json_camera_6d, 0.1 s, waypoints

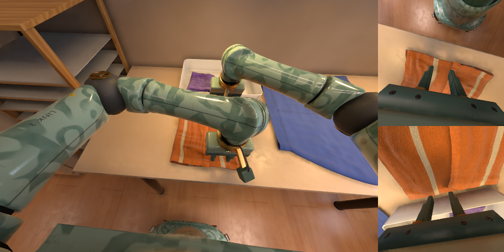R 131 -104 559, 0 34 94, -100 -7 2, 37. L 100 100 423, 1 55 84, -100 -4 4, 37. Base. Head 5 55. Camera 462, 0 -57 -82
{"right": {"position": [0.131, -0.104, 0.559], "rotation": [-0.075, 0.939, -0.336, -0.997, -0.071, 0.025], "gripper": 0.037}, "left": {"position": [0.100, 0.100, 0.423], "rotation": [-0.052, 0.835, -0.547, -0.999, -0.038, 0.037], "gripper": 0.037}, "base": [0.000, 0.000, 0.000], "head": [0.089, 0.961]}

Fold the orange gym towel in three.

{"right": {"position": [0.187, -0.092, 0.563], "rotation": [-0.077, 0.937, -0.340, -0.997, -0.072, 0.027], "gripper": 0.041}, "left": {"position": [0.150, 0.102, 0.428], "rotation": [-0.053, 0.839, -0.541, -0.999, -0.038, 0.039], "gripper": 0.041}, "base": [0.000, -0.001, 0.000], "head": [0.092, 0.958]}
